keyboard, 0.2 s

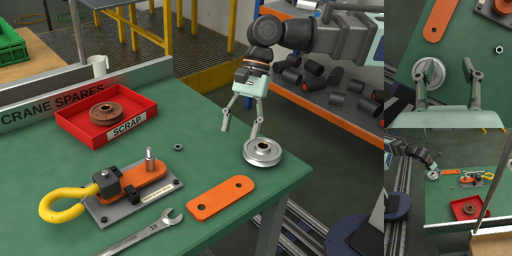R 113 499 680, -22 86 -46, -91 0 42, 57. Base. Camera 581, 0 59 81, 100 0 0

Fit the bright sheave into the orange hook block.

> d11 f2 s1 k1 q6
